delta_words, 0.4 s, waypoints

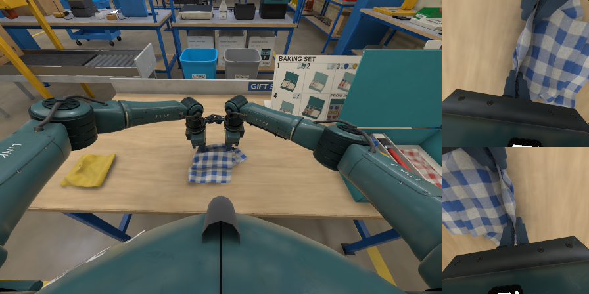R 31 520 457, -9 99 6, -3 -6 100, 6. L -74 523 450, 10 99 6, 7 5 -100, 4. Base. Head 0 49. Camera 547, 0 75 66, 100 0 0

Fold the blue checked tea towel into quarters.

R right 0 open 8 L right 0 close 4 B500500500 E501500
